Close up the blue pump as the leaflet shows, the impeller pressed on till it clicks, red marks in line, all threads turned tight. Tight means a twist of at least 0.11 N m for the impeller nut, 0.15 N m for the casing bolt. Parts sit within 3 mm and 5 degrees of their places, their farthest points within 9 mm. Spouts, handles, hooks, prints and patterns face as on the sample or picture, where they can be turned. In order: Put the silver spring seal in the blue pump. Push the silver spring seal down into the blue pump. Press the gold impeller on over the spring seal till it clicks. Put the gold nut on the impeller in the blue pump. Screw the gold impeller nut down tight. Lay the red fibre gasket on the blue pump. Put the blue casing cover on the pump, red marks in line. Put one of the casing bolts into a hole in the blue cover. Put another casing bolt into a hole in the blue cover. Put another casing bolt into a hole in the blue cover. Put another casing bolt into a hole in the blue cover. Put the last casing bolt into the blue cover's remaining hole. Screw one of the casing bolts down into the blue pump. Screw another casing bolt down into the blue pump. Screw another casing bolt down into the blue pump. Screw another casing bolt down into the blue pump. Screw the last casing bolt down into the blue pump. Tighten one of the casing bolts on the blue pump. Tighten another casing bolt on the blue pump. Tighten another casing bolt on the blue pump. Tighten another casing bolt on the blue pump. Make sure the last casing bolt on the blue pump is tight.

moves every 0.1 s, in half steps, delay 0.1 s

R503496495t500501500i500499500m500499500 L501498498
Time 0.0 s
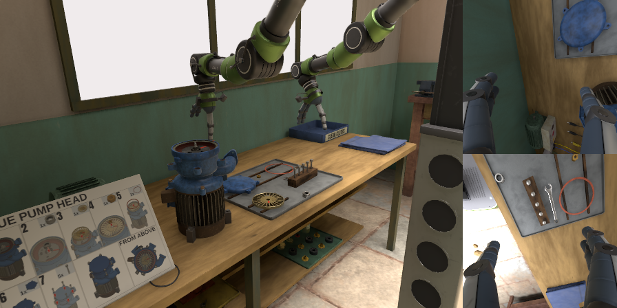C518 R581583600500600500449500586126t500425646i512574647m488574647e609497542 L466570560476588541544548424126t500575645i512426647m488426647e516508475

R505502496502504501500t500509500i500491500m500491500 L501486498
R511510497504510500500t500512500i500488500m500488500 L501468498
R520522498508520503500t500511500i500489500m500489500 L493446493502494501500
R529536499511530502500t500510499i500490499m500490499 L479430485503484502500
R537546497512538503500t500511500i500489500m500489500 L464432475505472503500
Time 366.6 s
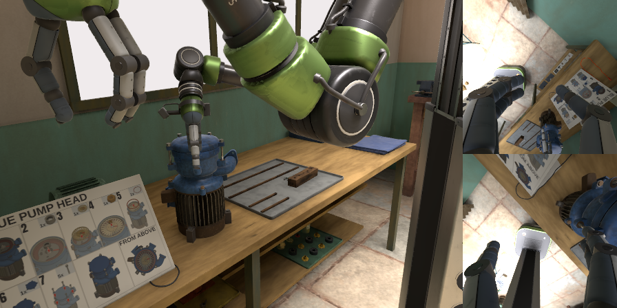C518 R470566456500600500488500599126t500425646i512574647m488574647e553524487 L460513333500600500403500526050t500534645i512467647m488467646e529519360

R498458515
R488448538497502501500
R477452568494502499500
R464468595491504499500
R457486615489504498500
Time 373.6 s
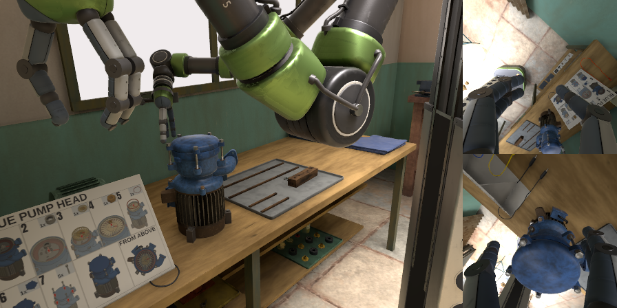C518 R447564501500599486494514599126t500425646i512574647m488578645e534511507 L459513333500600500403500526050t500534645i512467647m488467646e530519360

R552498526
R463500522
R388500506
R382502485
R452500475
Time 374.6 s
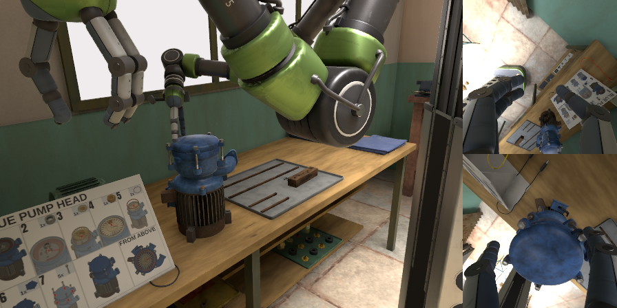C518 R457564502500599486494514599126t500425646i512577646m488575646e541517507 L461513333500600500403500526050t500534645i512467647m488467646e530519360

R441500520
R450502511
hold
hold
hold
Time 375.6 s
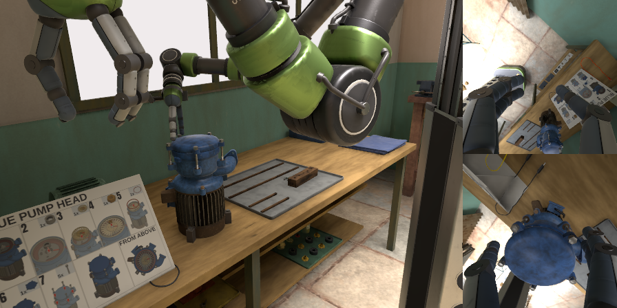C518 R446564504501599486494514599126t500425646i512574647m488574646e527504509 L461513333500600500403500525050t500534645i512467647m488467646e529519360

R567500480
R620498500
R618494519
R544496528
R456498522
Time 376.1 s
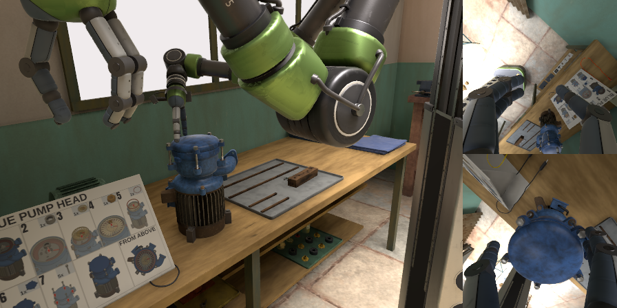C518 R458564502500599486494514599126t500425646i512576646m488575646e541517507 L461513333500600500403500526050t500534645i512467647m488467646e530519360

R386500502
R386502483
R461500476
R549496479
R615494497
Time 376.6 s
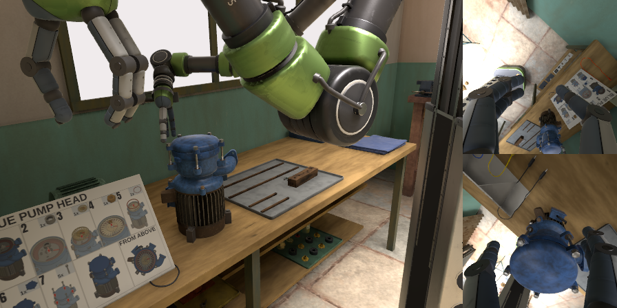C518 R443564502502599486494514599126t500425646i512574647m488574646e529507508 L459513333500600500403500526050t500534645i512467647m488467646e529519360

R629494517
R564498526
R472502522
R394500507
R376502487
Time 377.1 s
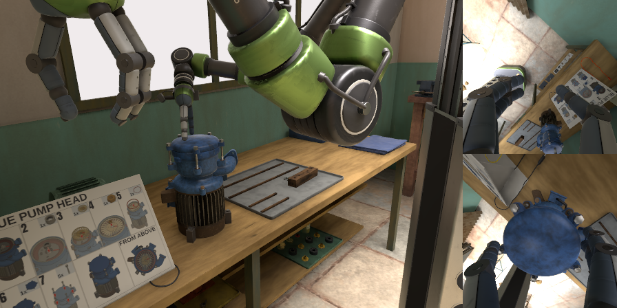C518 R455563504500599486494514599126t500425646i512574647m488574646e534511508 L462512333499600500403499525050t500534645i512467647m488467646e530519360

R445500475
R532498475
R607496491
R635494514
R581496525
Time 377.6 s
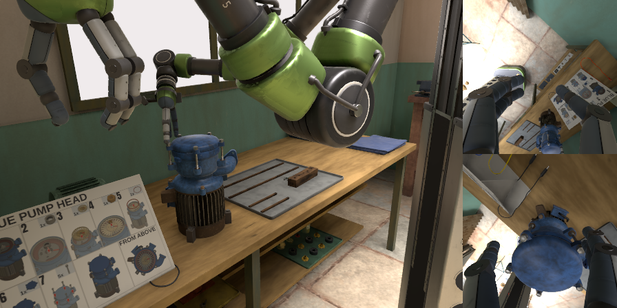C518 R451564501500599486494514599126t500425646i512574647m488578645e538514507 L460513333500600500403500526050t500534645i512467647m488467646e530519360

R493500526
R442500521
R446502511
hold
hold
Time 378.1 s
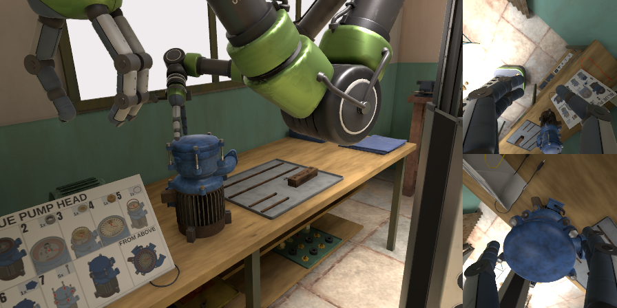C518 R451564505501599486494514599126t500425646i512574647m488574646e533510509 L460513333500600500403500526050t500534645i512467647m488467646e529519360

hold
hold
hold
R501500503
R496502502
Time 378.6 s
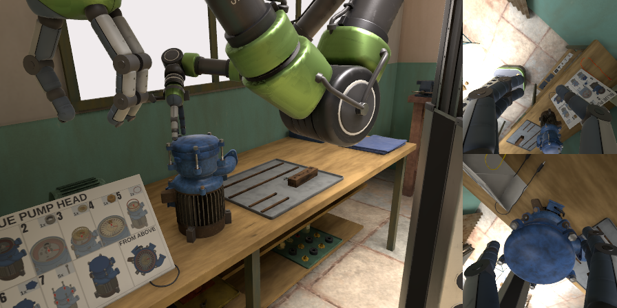C518 R451564505500599486494514599126t500425646i512574647m488574646e534511509 L461513333500600500403499526050t500534645i512467647m488467646e530519360

hold
hold
hold
hold
R504492500t500507500i500493500m500493500
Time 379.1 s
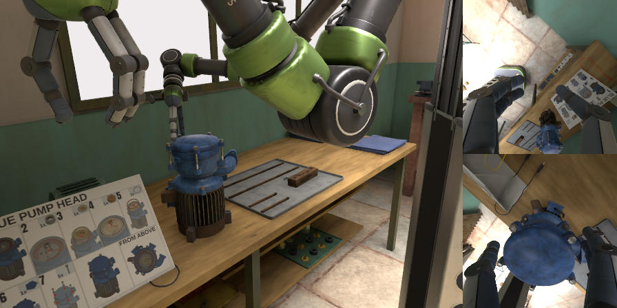C518 R450564505501599486494514599126t500425646i512574647m488574646e533510509 L460513333500600500403500526050t500534645i512467647m488467646e529519360

R503486499502498501500t500512500i500488500m500488500
R499482497i500489500m500488500
R499482497503496499500t500510499i500490499m500489499
R498484492504492500500t500511500i500489500m500489500
R497488489508486503500t500511500i500489500m500488500
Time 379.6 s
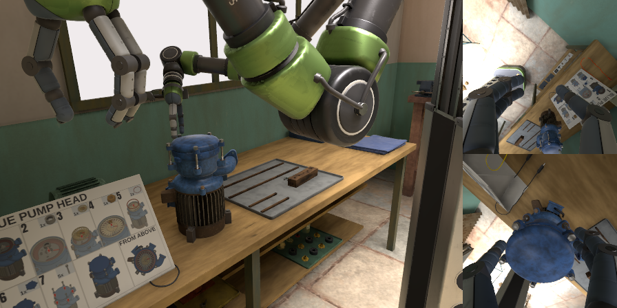C518 R450561504501599487493513599103t500439646i512559647m488558647e533510508 L460513333500600500403500526050t500534645i512467647m488467646e529519360

R495492485510484504500t500512500i500488500m500488500
R496494483511482505500t500511499i500489499m500488497
R496496483513482506500t500511495i500489494m500488492
R495498485512482507500t500512489i500488489m500487486
R497498486514482508500t500513485i500488485m500488487
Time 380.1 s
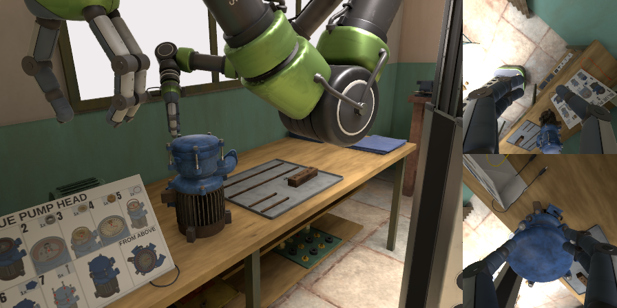C518 R449560501499600495481505598067t500457643i512541644m488539642e531509505 L460513333500600500403500526050t500534645i512467647m488467646e529519360

R497500486513484510500t500511488i500489489m500490491
R499498487513484510500t500511493i500490494m500490496
R499498487513484510500t500510498i500490498m500490499
R499498487513482510500t500513500i500487500m500488500
R499500487513482510500t500502500i500499500m500499500
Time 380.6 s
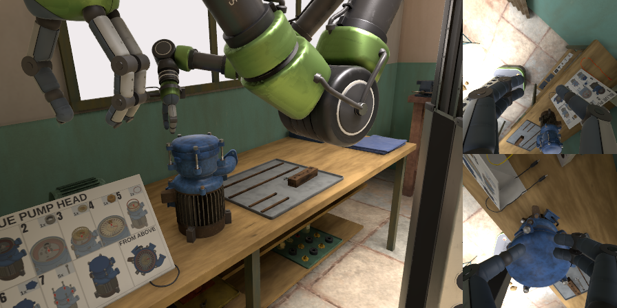C518 R447560499492600503470495595032t500474630i512525631m488523631e532511502 L460513333500600500403500526050t500534645i512467647m488467646e529519360

R497500486514482508500t500504498i500497499m500497499
R497500486514484508500t500502500i500498500m500499500
R495498485515484507500t500505499i500496499m500496499
R496500483516484505500t500506498i500495499m500495499
R494500482515482502500t500501500i500499500m500500501
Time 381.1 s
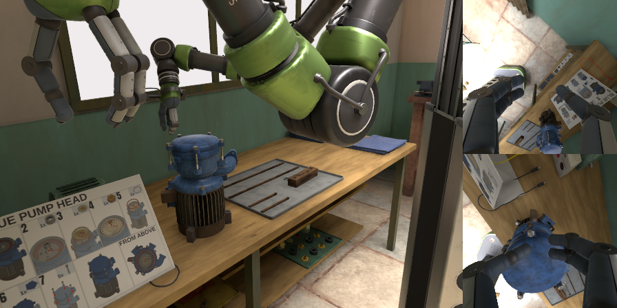C518 R446560496486598512459483590020t500481629i512519630m488518630e533511498 L460513333500600500403500526050t500534645i512467647m488467646e529519360

R494502482514482500500t500502500i500498500m500498500
R495506485512486496500t500500502m500500501
R496510488510490492500t500501500m500498500
R498516492506494487500t500500501m500499500
R498516496503496483500
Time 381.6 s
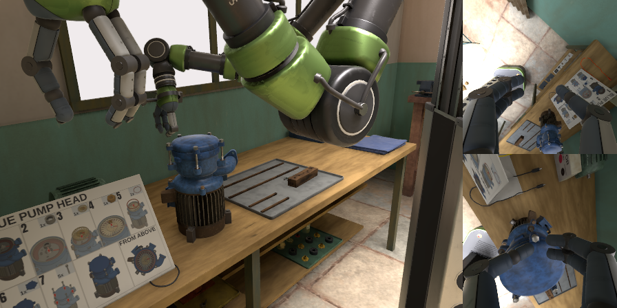C518 R444562492486597519449477583016t500483629i512516630m488516631e529508495 L460513333500600500403500526050t500534645i512467647m488467646e529519360

R500514500502498482500
R500510500501498484500
R502506501500498486500
R503504499499500487500
R502502501499500490500
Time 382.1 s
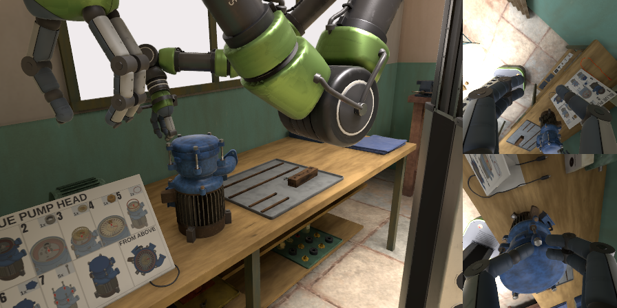C518 R444565492497598520445482582016t500483630i512516630m488516630e522501494 L460513333500600500403500526050t500534645i512467647m488467646e530519360

R503502502500500493500
R503502502501500494500
R503502502500500496500
hold
hold
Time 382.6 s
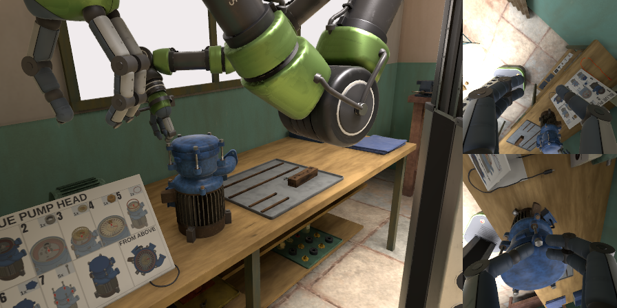C518 R444566492503598520445485582016t500483630i512516630m488516630e519498494 L460513333500600500403500526050t500534645i512467647m488467646e530519360

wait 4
R504498500
hold
hold
hold
R506508501
R506518501
R506524501
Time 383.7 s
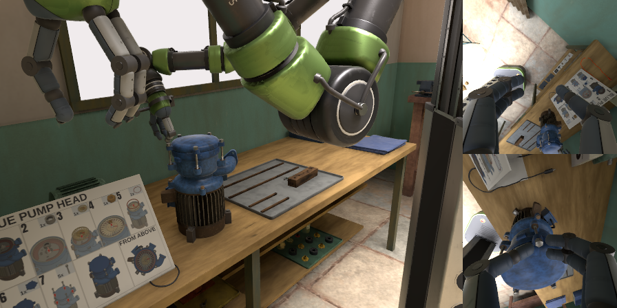C518 R444566492503598520445485582016t500483630i512516630m488516630e519498494 L460513333500600500403500526050t500534645i512467647m488467646e529519360

R504520500
R503512502
hold
hold
hold
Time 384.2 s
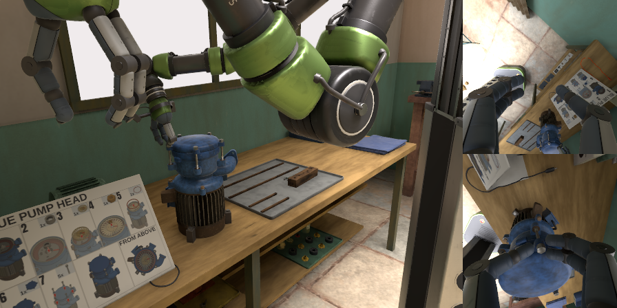C518 R444570492503598520445485582016t500483630i512516630m488516630e519497494 L460513333500600500403500526050t500534645i512467647m488467646e529519360

Rt500505500i500496501m500496500
Rm500495500
Rt500505500i500495500m500495500
Rt500505500i500495500m500498500
Rt500505500i500495500m500501500
Rt500500499i500495500
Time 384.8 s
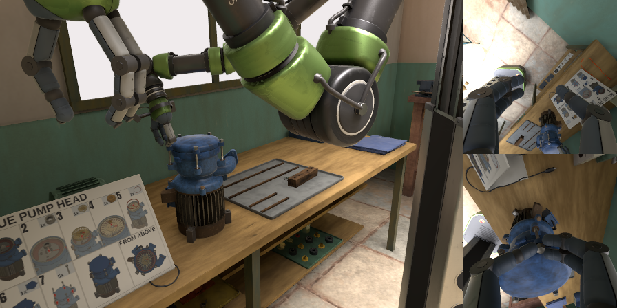C518 R444570492503598520445485582006t500489630i512511631m488512631e519497494 L460513333500600500403500526050t500534645i512467647m488467646e530519360

Ri500495500
Rt500505497i500498498m500496498
hold
hold
hold
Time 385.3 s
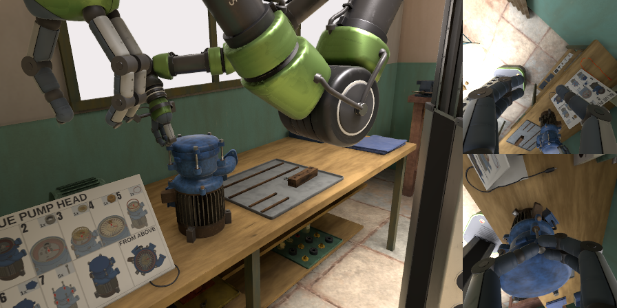C518 R444570492503598520445485582002t500491629i512506629m488513631e519497494 L460513333500600500403500526050t500534645i512467647m488467646e530519360

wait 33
R503498502
hold
hold
hold
hold
hold
hold
hold
hold
hold
hold
hold
R505496503
hold
hold
Rm500495498
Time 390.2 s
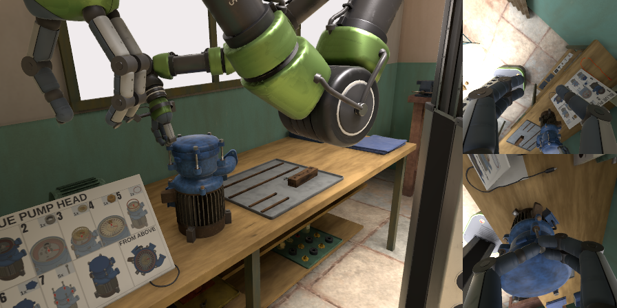C518 R444570492503598520445485582001t500492629i512506629m488513631e519498494 L460513333500600500403500526050t500534645i512467647m488467646e529519360

Ri500499500m500495497
Rt500504498m500494497
Ri500498500
R503498502t500505497i500498499
Rt500505497i500498499m500493496
Rt500506497i500498499m500492496
Rm500492495
Rt500507496i500498499m500491495
Ri500498499
Rt500508496i500498499m500490495
Ri500498499m500489494
Rt500509495i500497499
hold
Rt500510494i500497498m500487493
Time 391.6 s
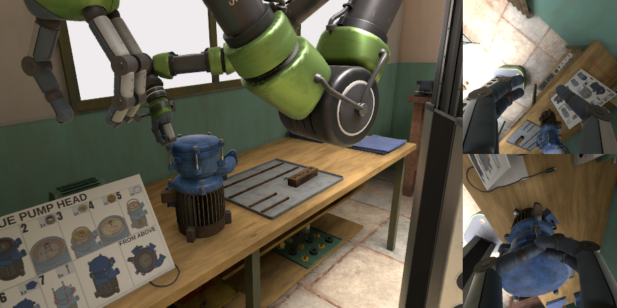C518 R444569492503598520445485582000t500493629i512502628m488513631e519497494 L460513333500600500403500526050t500534645i512467647m488467646e529519360

R502498504500504500500
R502498504498512499500
R502498504498520499500t500511493i500496498m500486492
R502500504500524500500
R502500504500526500500t500512492i500496497m500485491
R502500504500526500500
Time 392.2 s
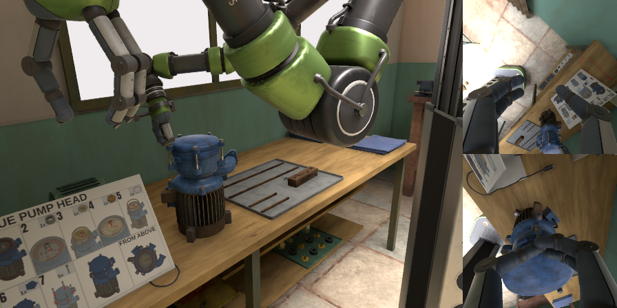C518 R444569492506598520453485587000t500493629i512501628m488513632e519498495 L460513333500600500403500526050t500534645i512467647m488467646e529519360

R504500505500526500500t500513491i500495497m500484490
R504500505500526500500
R504500505499528502500
R504500505499528502500t500514490i500495496m500483489
R504500505500526500500
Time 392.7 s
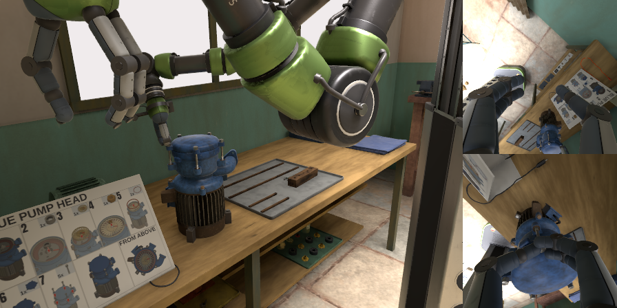C518 R444569492509598518471485594000t500493629i512501627m488513631e520499496 L460513333500600501403500526050t500534645i512467647m488467646e529519360

R504500505500526500500t500515489i500494495m500482488
R504500505500526500500
R504500505500526500500
R504500505500526500500t500516488i500493495m500481487
R505500503500526500500
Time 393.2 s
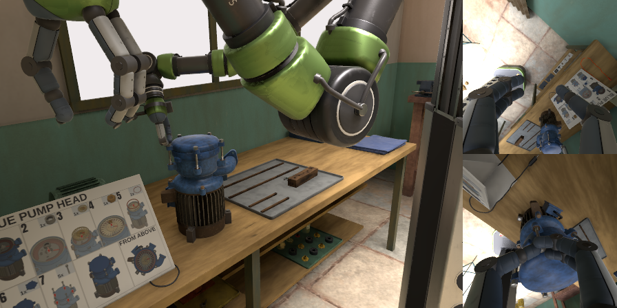C518 R444569492512598516489485598000t500493629i512500627m488513631e522501497 L460513333500600500403500526050t500534645i512467647m488467646e530519360

R505500503500526500500
R505500503499526502500t500517487i500493494m500479486
R505500503499526502500
R505500503500526500500
R505500503500526500500
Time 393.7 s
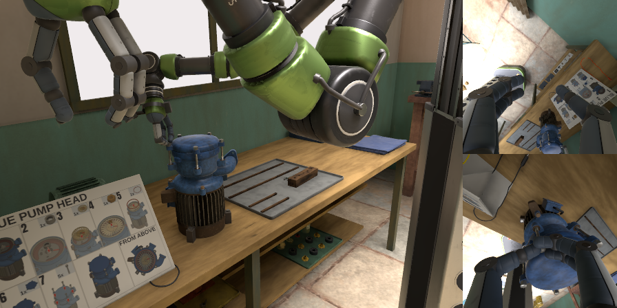C518 R444569492515598514507485599000t500493629i512500627m488513631e524503497 L460513333500600500403500526050t500534645i512467647m488467646e529519360

R505500503500526500500
R505500503500526500500
R505500503500526500500
R507500504500526500500
R507500504499528502500
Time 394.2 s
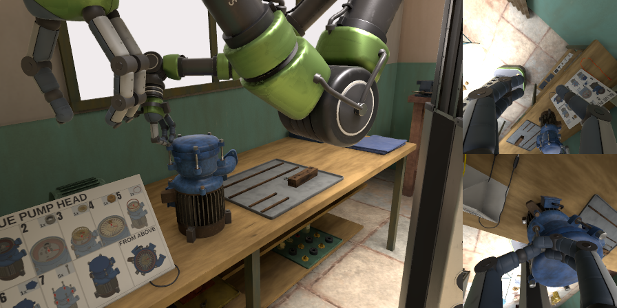C518 R444569493517598511525485596000t500493629i512500627m488514631e526505498 L460513333500600500403500526050t500534645i512467647m488467646e530519360

R505500503499526502500
R506500501498526499500
R506500501498522499500
hold
hold
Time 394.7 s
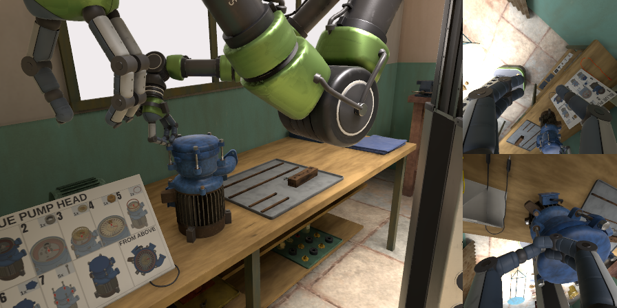C518 R444569493519598507542485590000t500493629i512500627m488513631e528507498 L460513333500600500403500526050t500534645i512467647m488467646e530519360

hold
hold
R507500500500494500500t500513491i500494496m500483489
R507500500500488500500t500505498i500498499m500494497
Rt500499500i500501500m500501500
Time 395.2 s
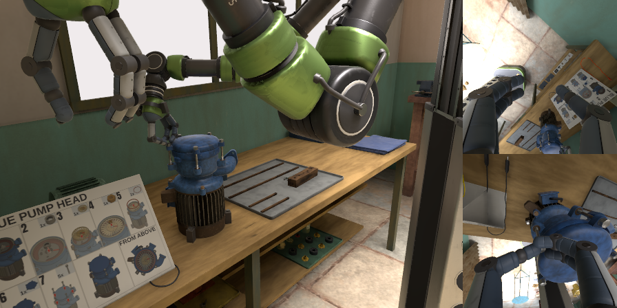C518 R444569493519598507541485590000t500493629i512500627m488513632e527507498 L460513333500600500403500526050t500534645i512467647m488467646e530519360

Rt500498500i500502500m500502500
Rt500496500i500503500m500504500
Rt500495500i500504500m500505500
R503498502t500490501i500513502m500506500
R502496501t500490500i500513502m500502499
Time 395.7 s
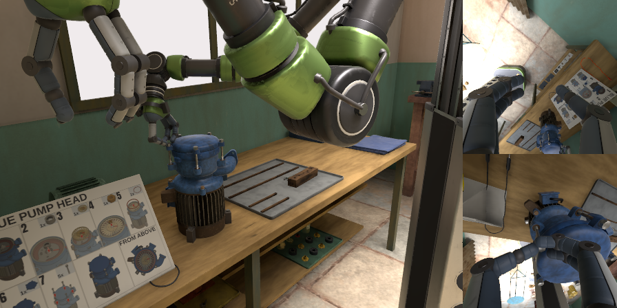C518 R445570493519598508539485591008t500487629i512506628m488518631e527507498 L461513333500600500403500526050t500534645i512467647m488467646e530519360

R502490501t500494500i500511502m500499499
R502484501t500498500
R503478502i500503501
R503474502
R503480502
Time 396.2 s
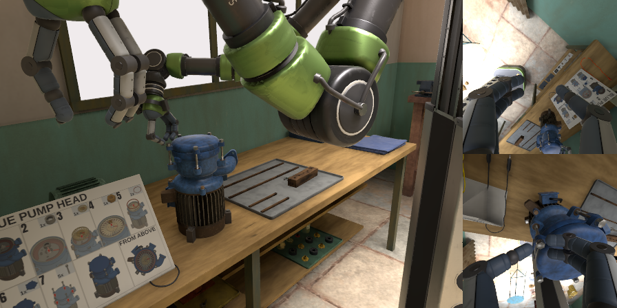C518 R444567493519598508539485591019t500481629i512517630m488517631e527507498 L460513333500600500403500526050t500534645i512467647m488467646e529519360

R503488502
hold
hold
hold
R503498499500492500500t500501500i500499500m500499500
R503498499500486500500t500504498i500497499m500497498
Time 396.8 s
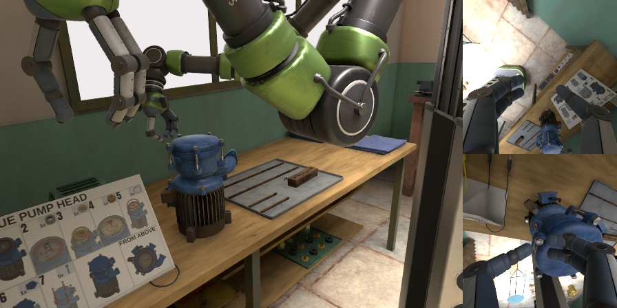C518 R444565493519598508538485591019t500482629i512517630m488517631e527507498 L460513333500600500403500526050t500534645i512467647m488467646e529519360

R503498499500474500500t500501500i500499500m500499500
R503498499499464502500t500504498i500497499m500496499
R503498499499456502500t500499502i500501501m500500501
R503498499499452502500
R506500499500452500500
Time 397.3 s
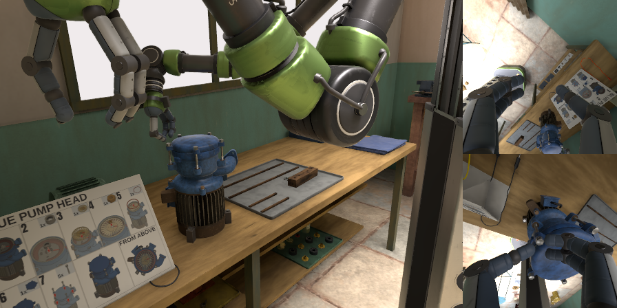C518 R444565493516598512514485598015t500484629i512515630m488515630e525504498 L460513333500600500403500526050t500534645i512467647m488467646e529519360

R506500499500452500500t500499500
R506498499500452500500m500501500
R503498499500450500500
R504498500500450500500
R503498499500450500500
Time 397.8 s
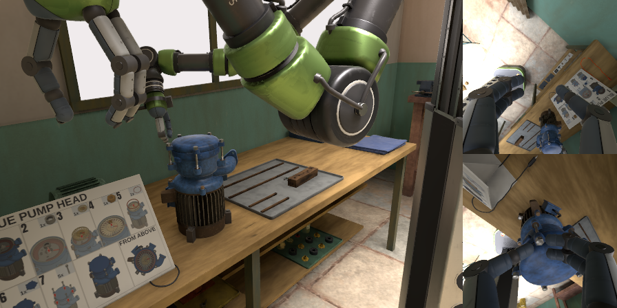C518 R444566492510598517480485597016t500483629i512516631m488516631e522501496 L460513333500600500403500526050t500534645i512467647m488467646e529519360

R506498499500452500500
R506500499500454500500
R504498500500460500500
R503498499500466500500
R504498500500474500500
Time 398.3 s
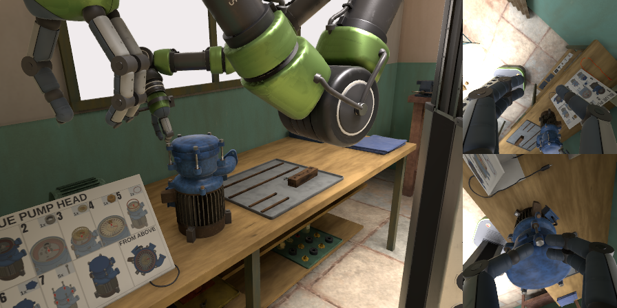C518 R444566492504598520451485586016t500483629i512516631m488516631e520498495 L460513333500600500403500526050t500534645i512467647m488467646e530519360

R504498500500482500500
R503498502500490500500
R503498502
hold
hold
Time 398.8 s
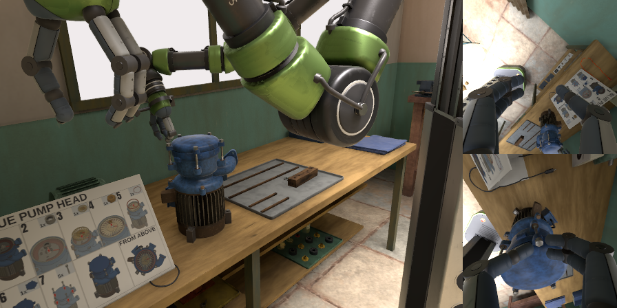C518 R444566492503598520444485581016t500483629i512516631m488516631e519498494 L460513333500600500403500526050t500534645i512467647m488467646e530519360

R504510500500498500500
R504520500
R503524502
R503520502
hold
R503504502
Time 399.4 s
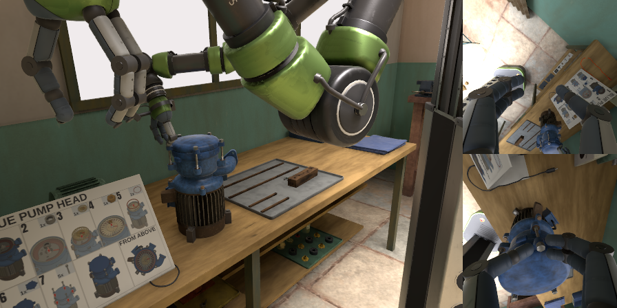C518 R444570492503598520443485581016t500483629i512516631m488516631e518497494 L460513333500600500403500526050t500534645i512467647m488467646e530519360

hold
hold
hold
Rt500505500i500495500m500495500
hold
Ri500495500m500495500
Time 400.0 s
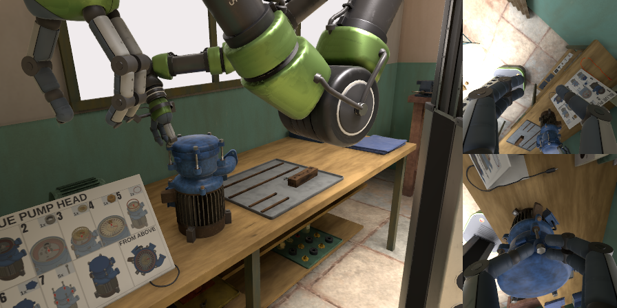C518 R444570492503598520443485581010t500486629i512513631m488513631e518497494 L460513333500600500403500526050t500534645i512467647m488467646e530519360

Rt500505500i500495500m500498500
Rt500505500i500495500m500500499
Rt500502500i500495500
Ri500497500m500499500
Rt500503498i500498499m500496499
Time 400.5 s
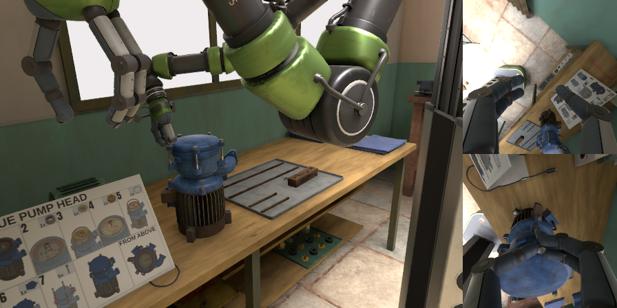C518 R444570492503598520443485581003t500489630i512506631m488513631e518497494 L461513333500600500403500526050t500534645i512467647m488467646e530519360

Rt500504498
Rm500496499
R503500502i500499499
hold
Rm500496498
hold
hold
hold
Rm500496499
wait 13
R503498502
R503496502
hold
hold
hold
hold
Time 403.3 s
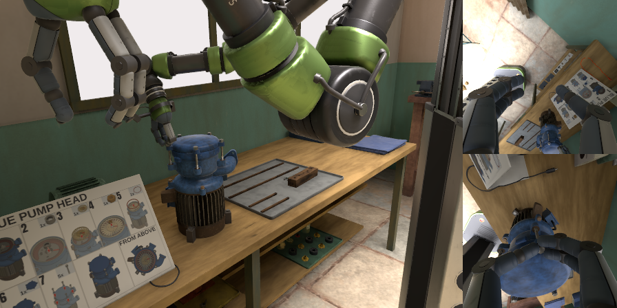C518 R444570492503598520443485581001t500491629i512505629m488512631e518497494 L460513333500600500403500526050t500534645i512467647m488467646e529519360

hold
hold
hold
Rm500495498
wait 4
R505496503
hold
hold
Rt500503499i500499500m500495497
Ri500499499m500494496
Rt500504498i500498499
Rt500505498m500493496
Ri500498499m500492495
Rt500506497i500498499
Ri500498499m500491494
